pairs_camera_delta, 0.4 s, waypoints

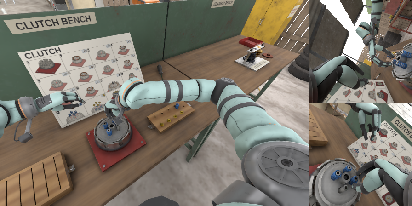R -160 60 533, -11 71 70, -82 -46 34, 22, tips 12 22 105, 20 57 105, 5 57 105. L -276 0 481, 38 9 92, -74 62 25, 5, tips 13 -27 105, 13 -52 106, 6 -37 62. Base. Head -29 41. Camera 551, 5 -70 -71

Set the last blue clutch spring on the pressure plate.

R: position x=+131 y=-60 z=+40 rotation rx=-1.3 ry=+18.1 rz=+16.1 grip=+6 thumb thumb_x=+0 thumb_y=-3 thumb_z=+0 index index_x=+0 index_y=+2 index_z=+0 middle middle_x=+0 middle_y=+2 middle_z=+0 | L: position x=+0 y=+0 z=+0 rotation rx=+0.0 ry=+0.0 rz=+0.0 grip=+1 thumb thumb_x=+0 thumb_y=+0 thumb_z=+0 index index_x=+0 index_y=+0 index_z=+0 middle middle_x=+0 middle_y=+0 middle_z=+0 | base forward=+0 left=+0 turn_left=+0.0
